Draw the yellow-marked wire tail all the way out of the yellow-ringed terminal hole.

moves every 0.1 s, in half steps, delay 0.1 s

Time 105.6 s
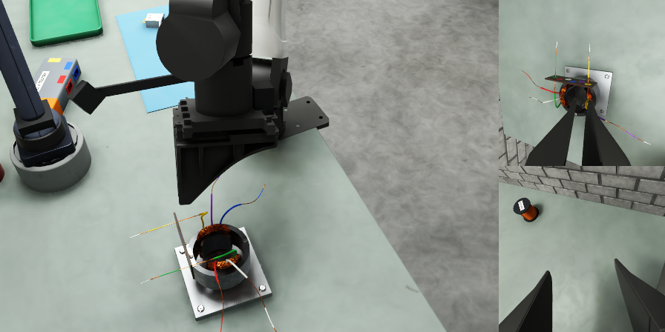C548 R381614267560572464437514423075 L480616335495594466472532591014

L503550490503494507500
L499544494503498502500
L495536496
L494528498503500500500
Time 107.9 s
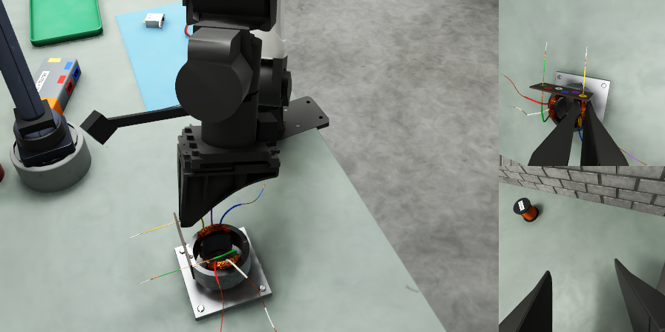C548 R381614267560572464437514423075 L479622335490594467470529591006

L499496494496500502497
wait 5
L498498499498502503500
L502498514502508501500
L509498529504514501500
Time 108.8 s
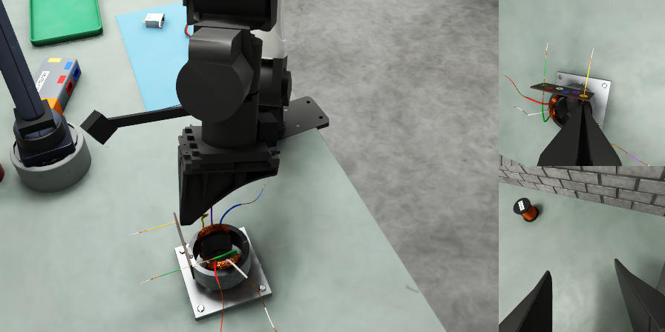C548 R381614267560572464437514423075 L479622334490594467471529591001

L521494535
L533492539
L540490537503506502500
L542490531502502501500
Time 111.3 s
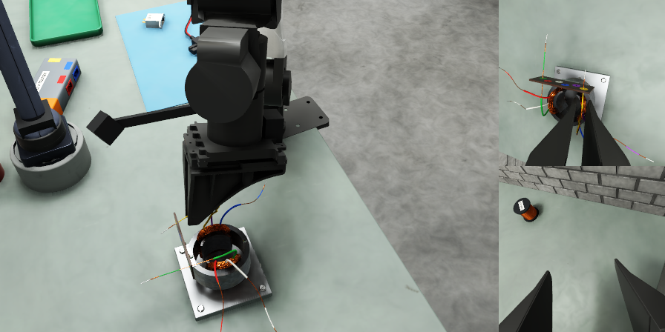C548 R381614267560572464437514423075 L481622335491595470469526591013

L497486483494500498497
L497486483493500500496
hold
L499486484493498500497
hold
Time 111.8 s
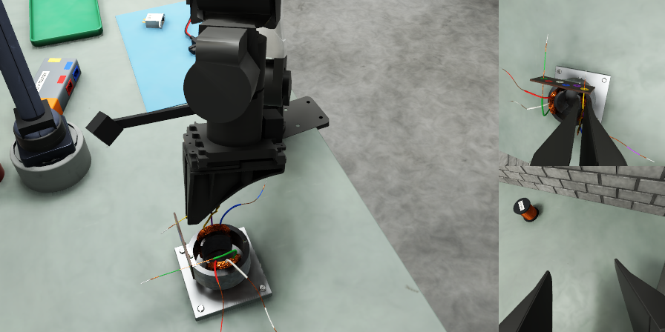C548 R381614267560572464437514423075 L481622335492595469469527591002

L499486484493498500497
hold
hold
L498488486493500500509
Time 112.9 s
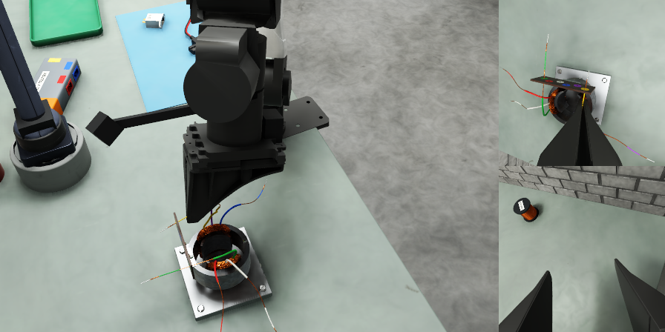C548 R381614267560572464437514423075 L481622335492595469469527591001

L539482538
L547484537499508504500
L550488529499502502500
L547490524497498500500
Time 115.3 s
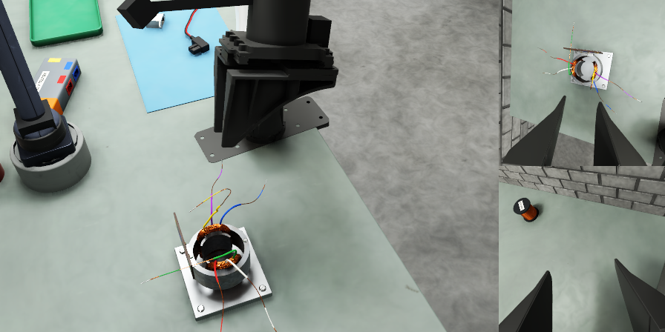C548 R381614267560572464437514423075 L491598343487593465469530590037

hold
L499490502
hold
hold
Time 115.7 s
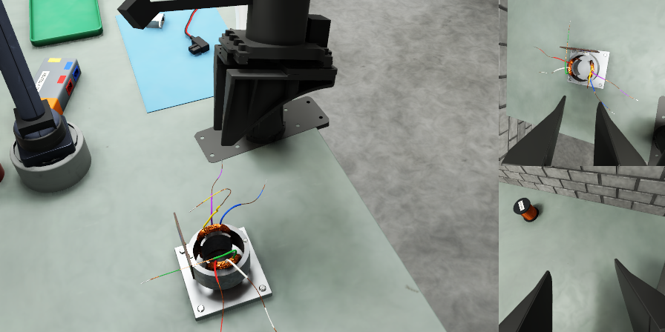C548 R381614267560572464437514423075 L490598343487593466469529591037

hold
hold
hold
hold
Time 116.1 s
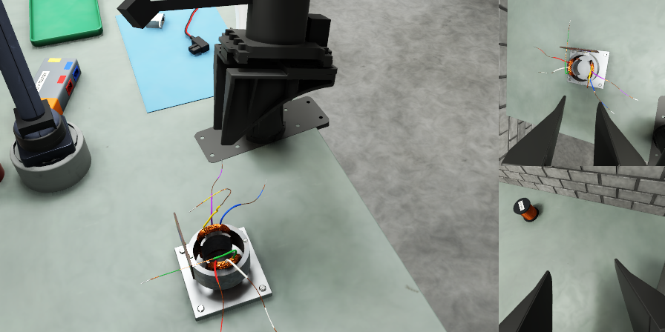C548 R381614267560572464437514423075 L490598343487593466469529591037

hold
hold
hold
hold
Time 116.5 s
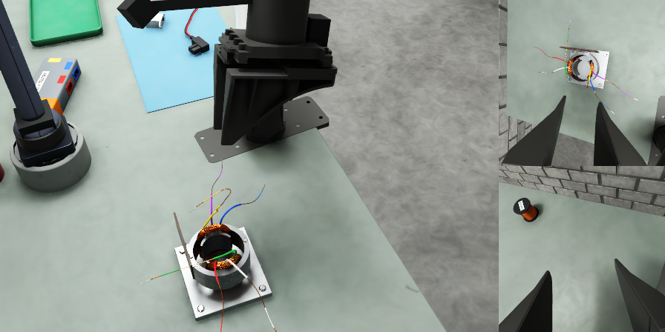C548 R381614267560572464437514423075 L490598344487593466469529591037

done
